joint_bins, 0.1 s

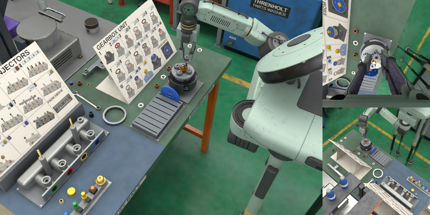R joints 87 109 -66 99 114 -109 -83, 601 -248 180, 0 0 -100, -97 -23 0, 25. Torso joints 607. Base. Camera 114 749 1143, 34 -55 -77, -86 -52 -1

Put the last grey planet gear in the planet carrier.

128 127 128 128 127 128 126 0 128 128 128 128
